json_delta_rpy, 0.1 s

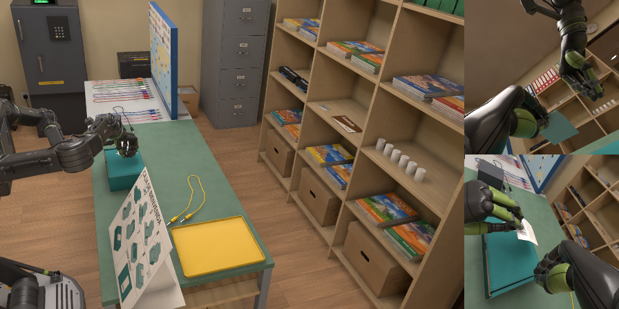R 510 34 1029, 0 0 -100, 71 70 0, 0, tips 15 41 124, 21 51 126, 4 49 125, -12 51 121, -28 53 109. L 482 148 1034, 95 -1 -32, -32 -1 -95, 0, tips 15 -43 124, 21 -53 126, 4 -54 125, -12 -49 121, -28 -51 109. Base. Camera 376 -1385 1899, 34 78 -52, 93 -36 7

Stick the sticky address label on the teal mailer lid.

{"right": {"position": {"x": 3.3, "y": 5.4, "z": -1.2}}, "left": {"position": {"x": 0.2, "y": -1.5, "z": -15.8}, "rotation": {"roll": 0.3, "pitch": -1.0, "yaw": -0.5}}}
